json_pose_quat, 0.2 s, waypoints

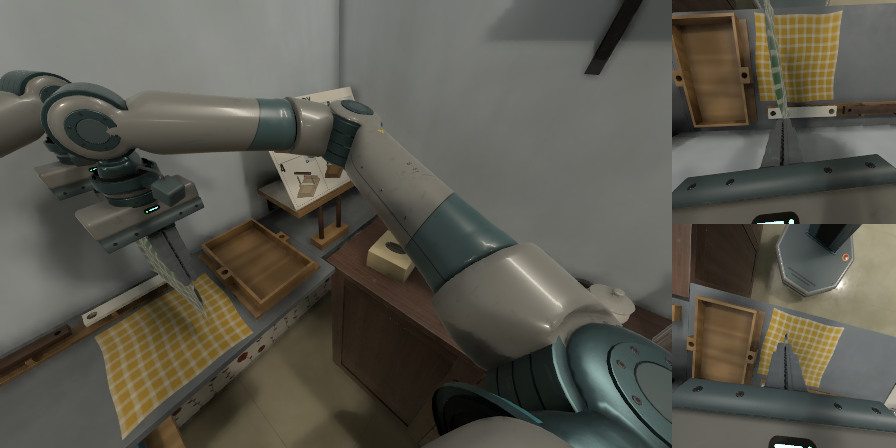R 506 34 197, 0 0 -100, -38 92 0, 2. L 699 117 197, 0 0 -100, -39 92 0, 2. Base. Camera 132 -46 532, 67 -41 -62, -53 -85 0
{"right": {"position": [0.506, 0.034, 0.197], "rotation": [0.001, 0.196, -0.981, -0.001], "gripper": 0.002}, "left": {"position": [0.699, 0.117, 0.197], "rotation": [0.002, 0.198, -0.980, -0.002], "gripper": 0.002}, "base": [0.000, 0.000, 0.000]}

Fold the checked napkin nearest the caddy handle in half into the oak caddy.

{"right": {"position": [0.505, 0.033, 0.197], "rotation": [0.002, 0.194, -0.981, 0.002], "gripper": 0.001}, "left": {"position": [0.699, 0.115, 0.197], "rotation": [0.001, 0.196, -0.981, -0.002], "gripper": 0.006}, "base": [0.021, -0.061, -0.101]}
